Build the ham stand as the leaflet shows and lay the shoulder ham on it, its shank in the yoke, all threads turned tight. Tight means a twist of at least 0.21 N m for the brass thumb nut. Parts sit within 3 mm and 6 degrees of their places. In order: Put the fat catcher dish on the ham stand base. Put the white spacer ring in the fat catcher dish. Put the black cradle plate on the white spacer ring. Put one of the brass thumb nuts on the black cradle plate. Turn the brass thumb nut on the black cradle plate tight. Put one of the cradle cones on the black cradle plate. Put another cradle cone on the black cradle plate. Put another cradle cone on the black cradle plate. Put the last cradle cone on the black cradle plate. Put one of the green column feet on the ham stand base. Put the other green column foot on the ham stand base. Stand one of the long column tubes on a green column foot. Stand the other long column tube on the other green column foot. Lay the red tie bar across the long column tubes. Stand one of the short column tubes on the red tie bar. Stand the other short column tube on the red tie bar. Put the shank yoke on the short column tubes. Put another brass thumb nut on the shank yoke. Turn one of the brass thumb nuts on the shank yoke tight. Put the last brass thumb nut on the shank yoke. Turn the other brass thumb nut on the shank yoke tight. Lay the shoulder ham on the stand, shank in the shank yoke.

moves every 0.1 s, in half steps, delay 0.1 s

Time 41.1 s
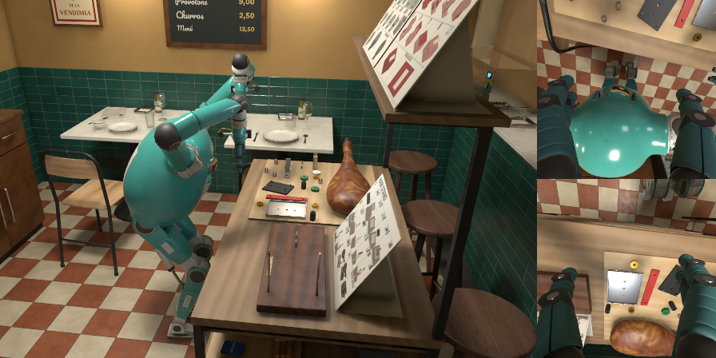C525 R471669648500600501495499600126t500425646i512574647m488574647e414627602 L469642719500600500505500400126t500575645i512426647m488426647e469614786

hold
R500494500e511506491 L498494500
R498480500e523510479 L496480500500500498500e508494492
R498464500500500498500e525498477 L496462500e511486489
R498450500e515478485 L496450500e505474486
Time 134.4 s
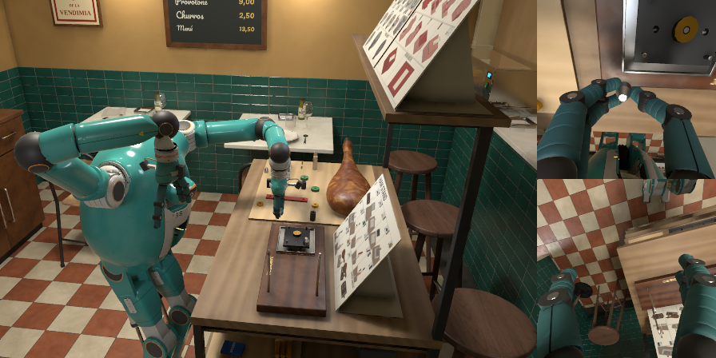C525 R435645509500600500530500595126t500425646i512574647m488574647e364597489 L509697593500600500490500400008t500512645i512486647m488488646e496642662

L500506392
L501510414
L501512442
L502508472498498500500
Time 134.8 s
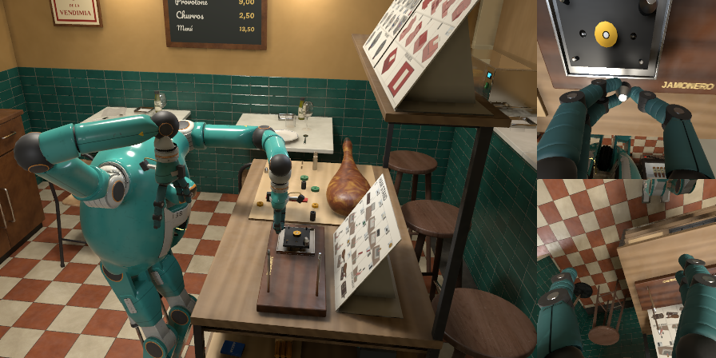C525 R435646509500600500530500595126t500425646i512574647m488574647e364597489 L510699572500600500490500400008t500512645i512486647m488488646e494643643

hold
hold
L500500502500500498500i500512495
L500500500
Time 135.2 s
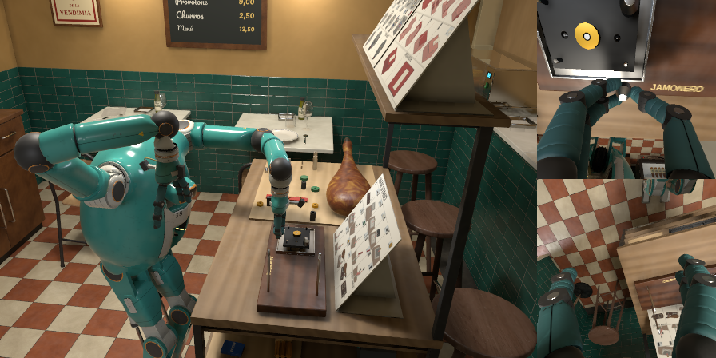C525 R435645509500600500530500595126t500425646i512574647m488574647e364597489 L510699569500600500491500400008t500512645i512486647m488488646e494644642

L502500498
L514502497502500500500
L528504496504500500500
L534506496506500500500
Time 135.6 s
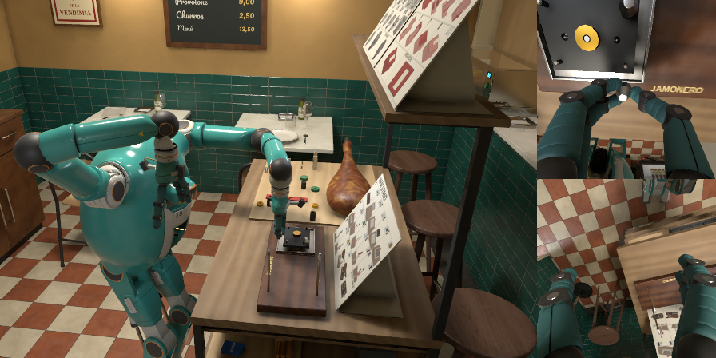C525 R435645509500600500530500595126t500425646i512574647m488574647e364597489 L512700569500600501491501400008t500512645i512486646m488488646e493644639

L530506494
L518506497502500498500
L504508498
L500512500
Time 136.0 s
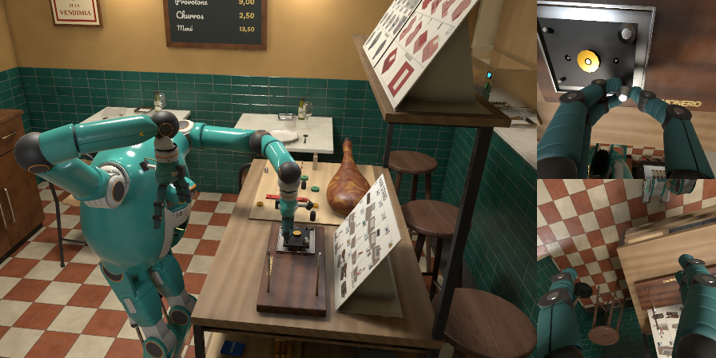C525 R435645509500600500530500595126t500425646i512574647m488574647e364597489 L517701568501600504491504400008t500512645i512486646m488488646e492644636

L500514500
L500516500
L500518500
hold
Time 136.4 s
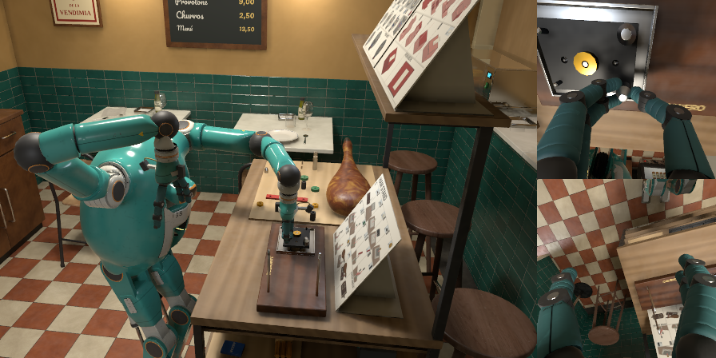C525 R435645509500600500530500595126t500425646i512574647m488574647e364597489 L517704568501600504491504400008t500512645i512486646m488488646e493646636

L500504500
hold
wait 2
Lt500495498i500506498m500504498
Lt500499500i500501500m500501500
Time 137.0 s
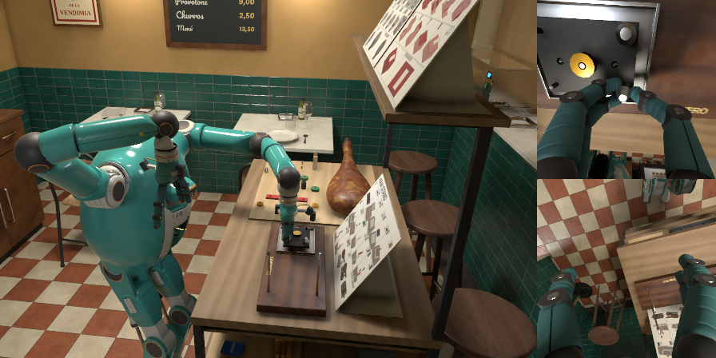C525 R435645509500600500530500595126t500425646i512574647m488574647e364597489 L517705568501600504491504400008t500513645i512486646m488488646e493646636

Lt500501500i500498500m500498500
Lt500502500i500497500m500497500
Lt500503500i500496500m500496500
Lt500509500i500492500m500492500
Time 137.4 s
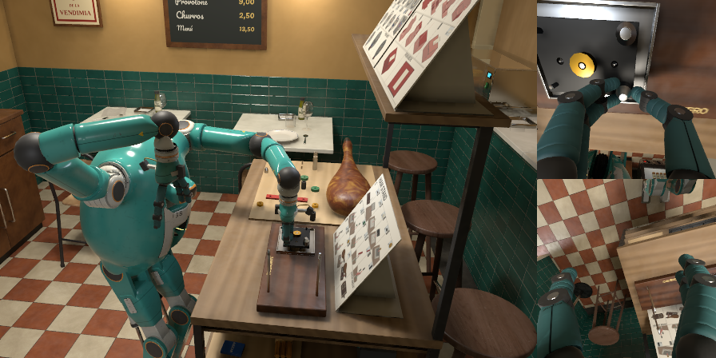C525 R435645509500600500530500595126t500425646i512574647m488574647e364597489 L517705568501600504491504400014t500515646i512483647m488485646e493646636

Lm500492500
Li500496500
Lt500503500
hold
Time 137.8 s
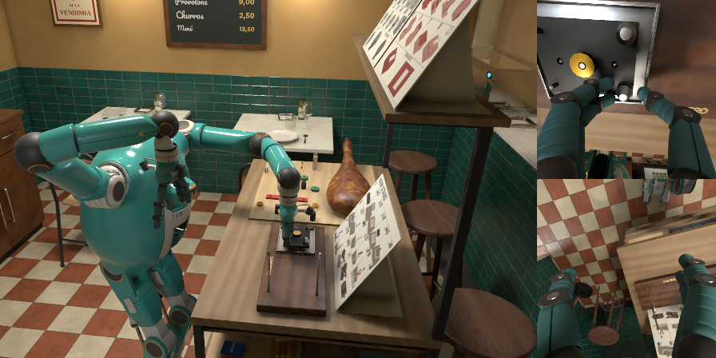C525 R435645509500600500530500595126t500425646i512574647m488574647e364597489 L517705568501600504491504400029t500523646i512477647m488478646e493646636

L500486500
L500464498
L497444514
L493436546
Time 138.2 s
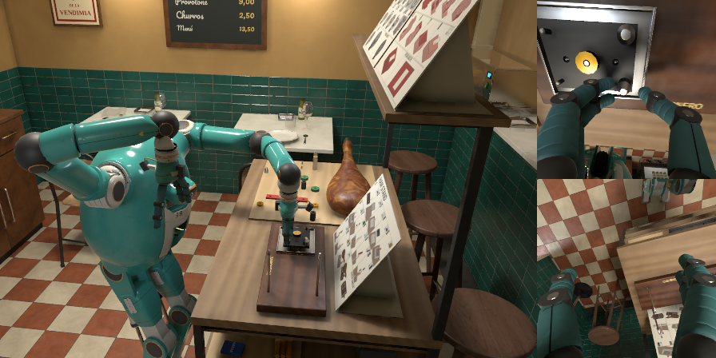C525 R435645509500600500530500595126t500425646i512574647m488574647e364597489 L517698569501600503491504400030t500524646i512477647m488477646e493642637

L492450580
L490476606500500502500
L489496622
L487502625
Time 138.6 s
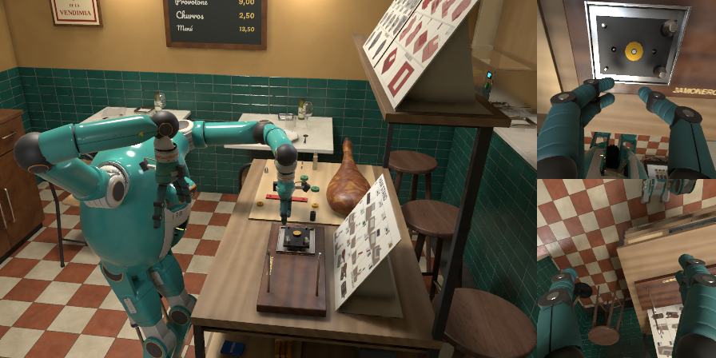C525 R435646509500600500530500595126t500425646i512574647m488574647e364597489 L514692590501600503491503400030t500524646i512477647m488477646e496639659

L485502625
L487502625500502502500
L487502625e465488622
L487502625500500502500
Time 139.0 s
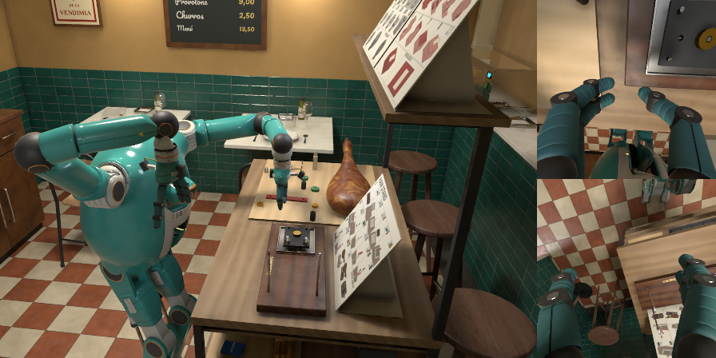C525 R435646509500600501530500595126t500425646i512574647m488574647e364597489 L511692617501600503490503401030t500524646i512477647m488477646e491638687

L487500623
L487504623500500502500
L487502623
L487504623500500500500
